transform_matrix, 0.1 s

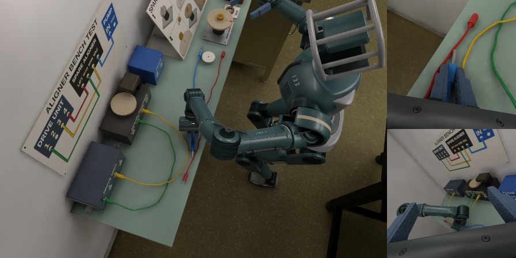R 371 -64 398, 62 77 -13, 68 -62 -39, 110. L 418 333 16, -22 71 -66, 96 29 -1, 13. Base. Camera 312 725 1229, 10 -36 -93, -95 -30 2
right matrix: 0.380 0.683 0.623 0.371 -0.156 -0.617 0.771 -0.064 0.912 -0.391 -0.128 0.398; gripper: 0.110
left matrix: -0.189 0.957 -0.222 0.418 0.636 0.292 0.714 0.333 0.748 -0.006 -0.664 0.016; gripper: 0.013
base: 0.000 0.000 0.000

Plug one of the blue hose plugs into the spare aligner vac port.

left matrix: -0.188 0.956 -0.223 0.419 0.637 0.292 0.713 0.330 0.747 -0.008 -0.664 0.027; gripper: 0.000
